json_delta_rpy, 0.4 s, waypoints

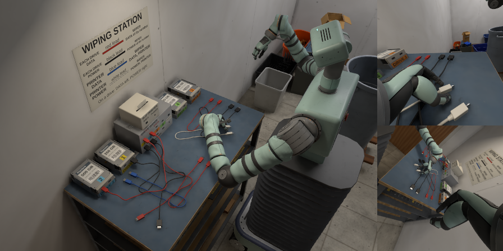R 418 -313 232, 16 -7 -98, 42 91 0, 8, tips 13 25 105, 13 54 105, 5 36 62. L 404 31 12, -43 -35 -83, -62 78 -1, 13, tips 13 -21 104, 13 -58 106, 6 -36 62. Base. Camera -30 1049 1132, 38 -59 -71, -84 -54 0

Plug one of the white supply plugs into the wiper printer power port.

{"right": {"position": {"x": 0.3, "y": -0.3, "z": -0.2}, "thumb": {"thumb_x": -0.2, "thumb_y": -0.6, "thumb_z": 0.3}, "index": {"index_x": 0.0, "index_y": 0.6, "index_z": -0.1}, "middle": {"middle_x": -0.2, "middle_y": 0.0, "middle_z": -0.8}}, "left": {"position": {"x": -0.4, "y": -0.1, "z": -1.6}, "grip": 0.00, "thumb": {"thumb_x": -0.8, "thumb_y": -8.8, "thumb_z": 0.0}, "index": {"index_x": -0.1, "index_y": 10.5, "index_z": -0.8}}, "base": {"forward": -0.1, "left": -0.3, "turn_left": 0.0}}
